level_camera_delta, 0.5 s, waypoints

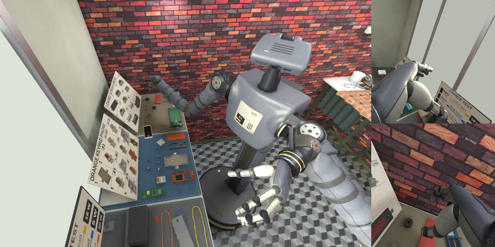R -271 805 1175, -30 92 24, -9 -28 96, 73, tips 15 3 124, 23 91 125, 6 91 125, -10 41 66, -21 39 60. L 123 396 166, -92 38 -7, 7 35 93, 96, tips 15 12 123, 21 -106 124, 4 -106 125, -13 -107 122, -28 -104 102. Base. Camera 1805, 1 72 69, 100 -1 0

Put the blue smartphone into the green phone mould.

R569518521477561512501t500500501i500500500r500500499l500500499 L500500500 B500500500
